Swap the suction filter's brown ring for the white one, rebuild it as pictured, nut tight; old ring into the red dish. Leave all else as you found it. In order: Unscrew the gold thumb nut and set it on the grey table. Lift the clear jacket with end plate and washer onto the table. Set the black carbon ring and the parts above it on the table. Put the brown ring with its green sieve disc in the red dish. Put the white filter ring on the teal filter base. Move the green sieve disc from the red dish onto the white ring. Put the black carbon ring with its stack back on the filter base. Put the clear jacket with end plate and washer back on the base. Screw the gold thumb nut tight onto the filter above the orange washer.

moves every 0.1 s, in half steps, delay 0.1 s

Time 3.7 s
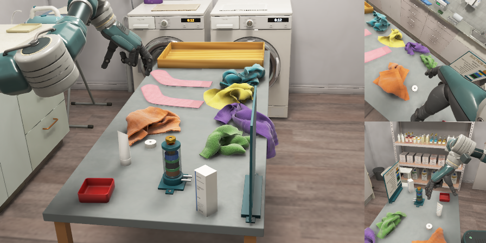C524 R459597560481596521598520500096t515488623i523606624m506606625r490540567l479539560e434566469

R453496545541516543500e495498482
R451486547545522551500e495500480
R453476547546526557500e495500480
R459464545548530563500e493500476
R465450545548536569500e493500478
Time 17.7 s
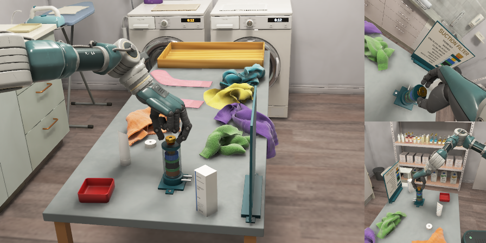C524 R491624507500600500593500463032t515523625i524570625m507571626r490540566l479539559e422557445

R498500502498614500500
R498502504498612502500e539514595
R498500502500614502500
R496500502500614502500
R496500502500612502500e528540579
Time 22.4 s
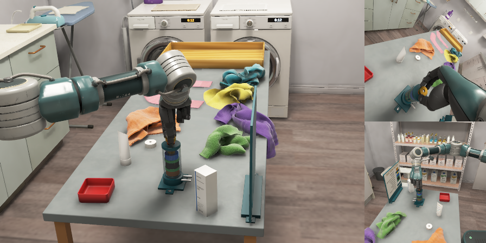C524 R491624506500600500482500598018t515531624i523563625m506564625r490543556l478542551e425576443

R496500504500394500500t500516495i499493498
R496498504498418500500
R496498504498446500500i499494498
R496498504496474500500
hold
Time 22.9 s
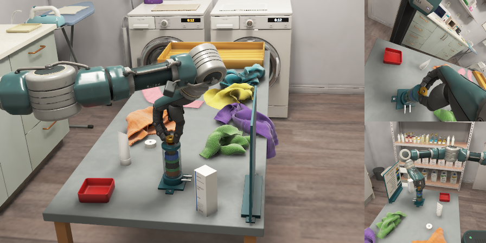C524 R491625506500600502422499562017t515530624i523562625m506563625r490543556l478542551e436579467

hold
R496498502500500500500
hold
hold
hold
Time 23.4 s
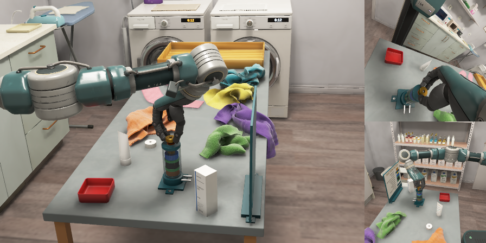C524 R491625506499600502421498561017t515530624i523562625m506563625r490543556l478542551e436579469

R496498502496504498500t500512497i499496499m500496499
R496498502496508498500t500504500i500499500m500499500
R496498502496512498500t500499500i500501500m500501500
R496498502496520500500t500499500i500501500m500501500
R498498502498536500500t500499500i500502500m500502500
R498500500498554500500t500499500i500503500m500503500
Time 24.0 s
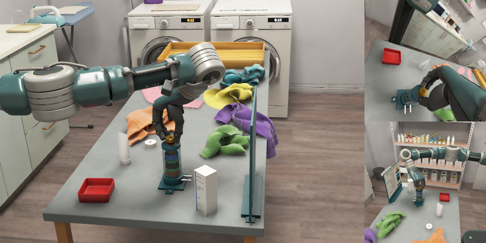C524 R490624506500600500426500568021t514527625i523563625m506564625r490543556l478542551e435579465

R498500500498578500500t501496499i500505500m500505500r500499502l500499501e464500413
R498500500500600498500i500505500r500498504l500499504
R498498500500610498500m500503500r500499503l501498506
R498496502500612498500t500499500r500499506l500500504e441478408
R498498504500606498500l500500503
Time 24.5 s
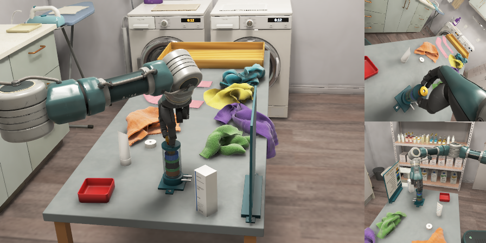C524 R490625506500600499489501599031t515523624i523569625m506570625r490541559l478540554e426579443

R498498504502598498500r500499505e455452451
R498500502502590498500i500501500r500500502l500500502
R498498502500584498500r500500502l501500501e476440489
R498500504500580500500l501500501
R498498504500578500500
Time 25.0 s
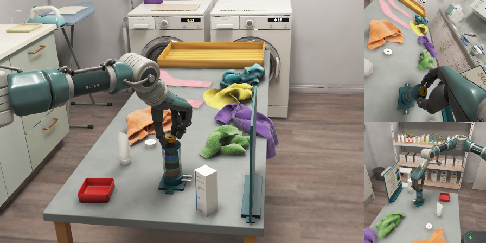C524 R490625506500600500568500574032t515523624i523570625m506570625r490540565l478540558e415566432

R498498502500578500500l500499501e506484512
R498498502500580500500e516518510
R500500502500590500500
R500498502500602500500
R500496504498612498500
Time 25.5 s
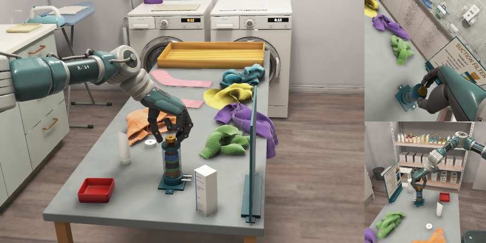C524 R490625506499600500599501511032t515523624i523570625m506570625r490540566l478539559e417563436

R498498504498614500500e550484587
R498500502498614500500
R498500500498614500500e543488601
R498500502498614502500
R498498504498614502500e533506599
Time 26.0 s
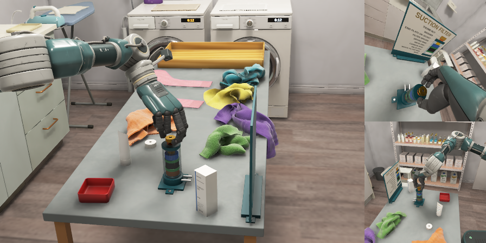C524 R490625506500600500564500423032t515523624i523570625m506570625r490540566l478539559e429559457

R496500504500614502500e527510595
R498498502500612500500
R496498502500612500500e520532577
R496502500500610502500e514528576
R498500502498592500500e506512572
